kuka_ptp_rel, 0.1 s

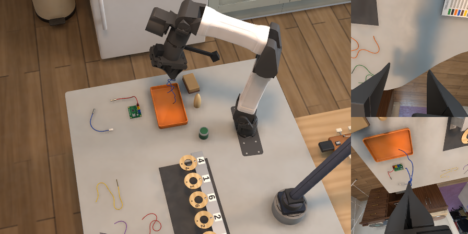R joints -22 -8 87 84 78 -25, 294 -378 227, 35 8 -93, -8 100 5, 0. L joints 1 24 78 78 89 -2, 396 296 108, 0 -1 -100, 4 100 -1, 75. Camera 436 586 1438, -9 -56 -83, -99 15 0

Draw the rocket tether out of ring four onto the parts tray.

R: PTP_REL {A1 -1.18, A2 1.22, A3 1.82, A4 -1.56, A5 0.79, A6 0.41}
